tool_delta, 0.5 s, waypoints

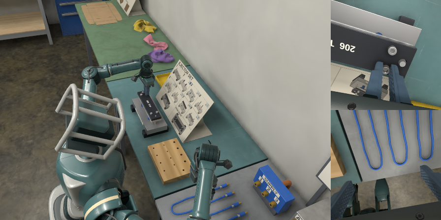R 173 893 533, 0 100 0, 40 0 -92, 110. L -64 993 1212, 0 100 0, -44 0 90, 12. Base. Camera 1140, 3 68 73, 100 -5 0

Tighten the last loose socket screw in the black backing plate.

R500500500 L500500499500500502515 B500500500
